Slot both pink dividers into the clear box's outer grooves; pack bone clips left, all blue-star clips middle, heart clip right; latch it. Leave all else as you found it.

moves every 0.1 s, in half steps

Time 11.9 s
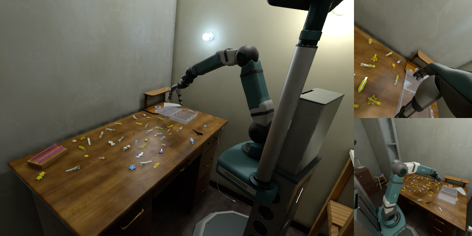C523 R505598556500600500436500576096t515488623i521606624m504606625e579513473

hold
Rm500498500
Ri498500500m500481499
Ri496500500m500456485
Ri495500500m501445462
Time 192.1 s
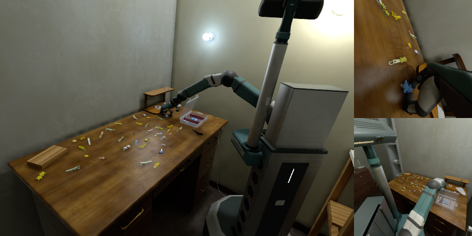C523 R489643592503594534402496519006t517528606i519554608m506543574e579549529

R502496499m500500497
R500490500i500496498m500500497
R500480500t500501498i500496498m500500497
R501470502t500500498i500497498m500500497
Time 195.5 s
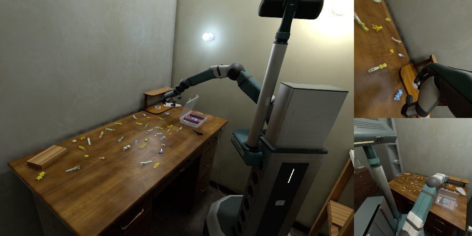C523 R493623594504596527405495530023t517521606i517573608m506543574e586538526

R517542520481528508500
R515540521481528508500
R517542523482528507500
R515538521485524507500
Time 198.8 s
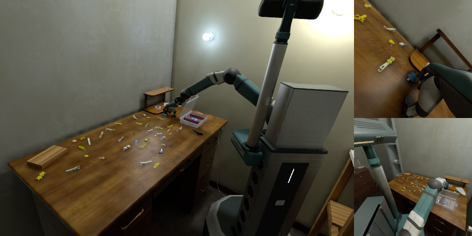C523 R496642591499600505417497556023t517520606i517573608m506543574e583545530

R501478507498504501500
R508478512494510502500
R513480518491516505500
R514482522491520508500
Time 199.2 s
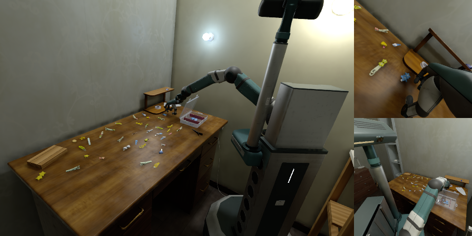C523 R498638594497600501422497563023t517520606i517573608m506543574e584544530

R515484524489524509500
R513488521491520508500
R510492515494514505500
R505496509495508504500
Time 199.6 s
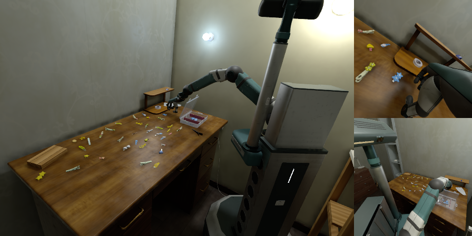C523 R500636597492600496431497572023t517520606i517573608m506543574e586542531

R504498505
R503500503498502501500
hold
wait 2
Rt507504502i500505503m500500502
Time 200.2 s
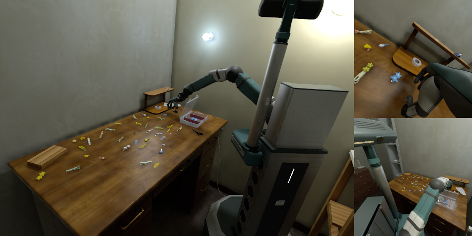C523 R500636598491599495432498573023t517520606i517573608m506543574e586542532

Rt530519503i500521509m499503521
Rt546539494i503547504m497538549
Rt543556480i505560487m498592537
Rt518561468i508541486m499600507
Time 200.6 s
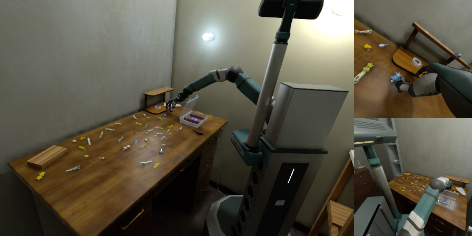C523 R500636598491599495432498573031t563554604i518620613m503580625e586542532

Rt495549470i508523485
Rt490527480i506508493
Rt490510494i501498502m500503498
Rt496493506i493472521m500475514
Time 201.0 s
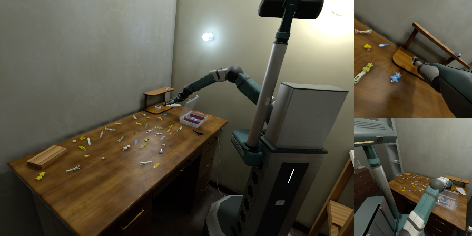C523 R500636598491599495432498573028t561601574i526641600m504647608e586542532

Rt492477514i490440529m500422510
Rt482463512i493419519m501406478
Rt469455501i498434505m502429452
Rt472466494i501460496
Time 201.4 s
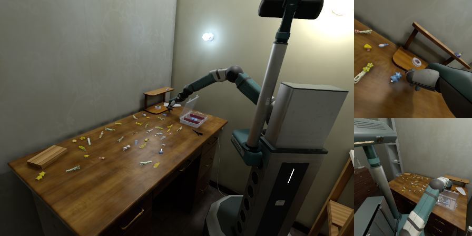C523 R500636597491599495432498573000t541567588i516562628m505550595e586542532

Ri501488498
Rt493491498
R500498500t497497499i500497499m501500497
R489496499502496499500t498498499i500497499
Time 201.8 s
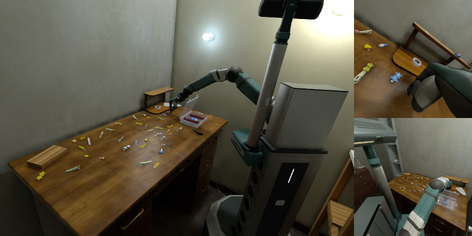C523 R500636597491599495432498573000t524546582i517550625m506544576e586542532

R472494495503492497500
R448492489505484493500t499499499
R427488486507476489500t499500499
R426496484508476491500t499500499
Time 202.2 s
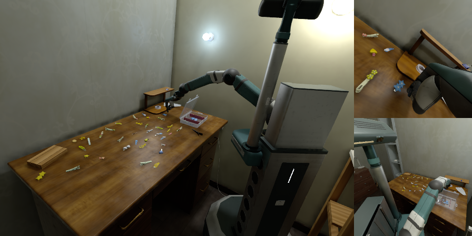C523 R491634596496600497424499565000t522544581i517547624m507544574e582548531

R440506488506480492500
R462516493
R479520497502496499500
R493520498
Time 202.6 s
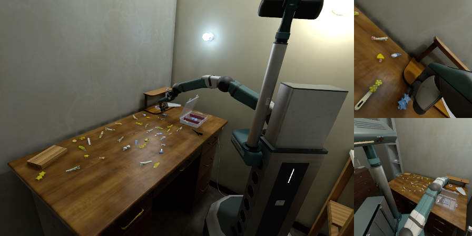C523 R482637594500600500419500558000t521544580i517547624m507544574e577558532

R500514500
R503508500
R507504502
R511500504
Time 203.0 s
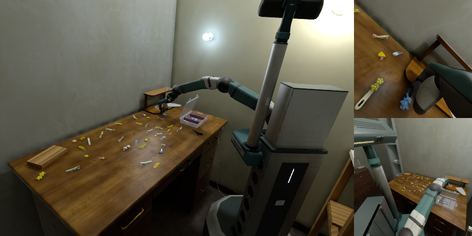C523 R482639594500600500419500558000t521544580i517547624m507544574e576559532

R518498506500502500500
R520498504
R523500502500502500500
R523500499500502500500
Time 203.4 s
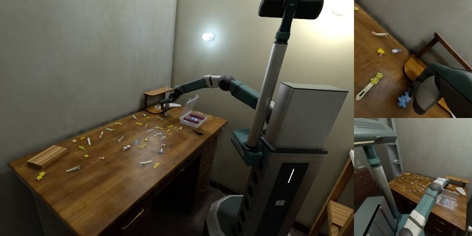C523 R486639595500600500419500559000t521544580i517547624m507544574e578555532

R521498500
R521500503500502500500
R522500505500504500500
R522500505
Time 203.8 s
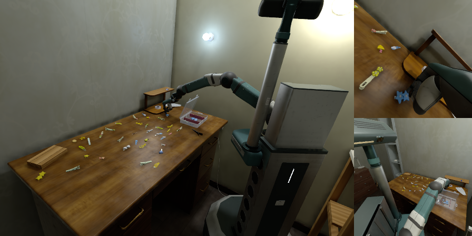C523 R490639596500600500420499560000t521544580i517547624m507544574e580551532

R522500505500502500500
R521500506500502500500
R521500503
R518500503500502500500
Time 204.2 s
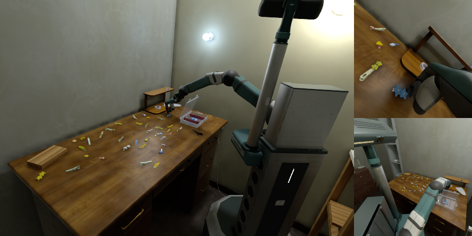C523 R495639596500600500421500562000t521544580i517547624m507544574e582548532

R514498504500502500500
R511496504
R508490503
R505482503500502500500
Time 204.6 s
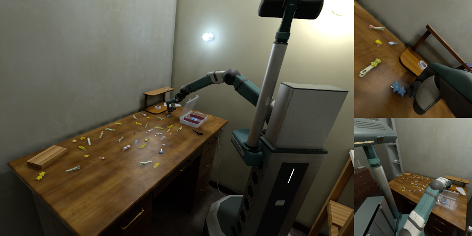C523 R497638597500600500422499563000t521544580i517547624m507544574e584546532

R504474505
R502470506
R502474506
R501484504
